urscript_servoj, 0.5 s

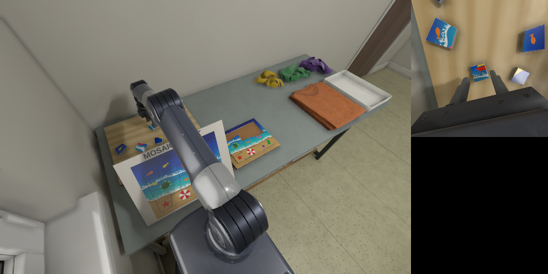R joints -5 82 26 0 72 76, 726 58 853, 0 0 -100, -95 -32 0, 49. Torso joints 572. Base. Head -29 53. Camera 7 118 1590, 53 -29 -80, -48 -88 0
servoj([-0.0842, 1.4259, 0.4584, 0.0043, 1.2519, 1.3238])
rq_move(142)
set_torso([0.572])
set_base([0.000, 0.000, 0.0000])
set_head([-0.5035, 0.9208])

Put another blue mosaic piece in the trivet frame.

servoj([-0.0830, 1.4659, 0.4479, 0.0043, 1.2225, 1.3224])
set_base([0.000, 0.000, -0.0003])
